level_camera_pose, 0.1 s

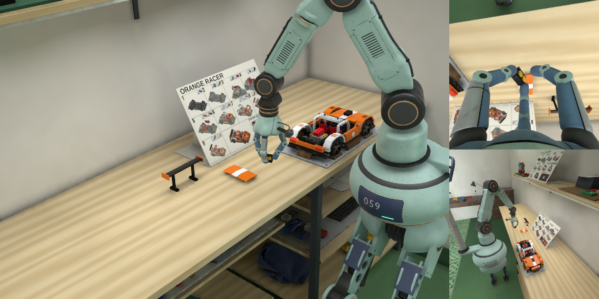R 99 806 1526, -3 100 3, -99 -2 -17, 30, tips 0 -23 147, 18 11 146, -21 13 147. Base. Camera 928, -2 45 89, 100 5 0
R525701632497600503401498483030t500500500i500500500m500500500 B500500500

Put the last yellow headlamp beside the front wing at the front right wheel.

R530699642497600504400497505027t500502500m501498499
